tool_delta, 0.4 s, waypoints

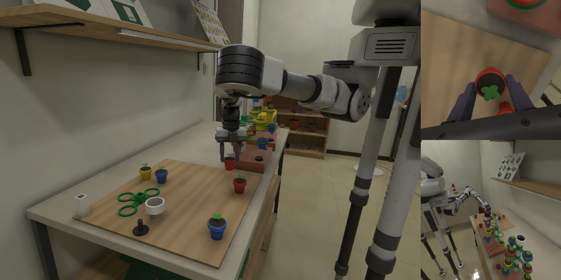R 78 342 853, 0 100 0, 99 0 14, 49. Base. Camera 434, 0 30 95, 100 -1 0

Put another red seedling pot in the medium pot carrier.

R629482391500500491497 B500500500
